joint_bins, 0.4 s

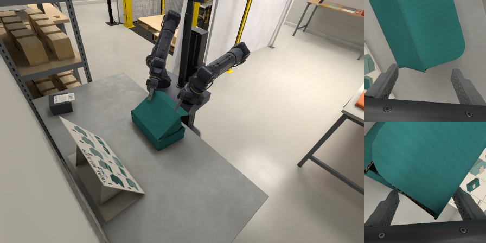R joints -100 40 -61 122 15 11 -95, 390 69 140, 63 25 -74, 55 53 64, 79. L joints 115 18 114 104 -24 65 -129, 402 333 215, 34 -22 -92, -70 60 -40, 79. Torso joints 425. Base. Camera 1066 757 885, -61 -39 -69, -61 78 10

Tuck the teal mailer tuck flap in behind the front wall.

128 128 128 128 128 128 128 183 108 99 119 126 129 144 183 183 128 128 128 128
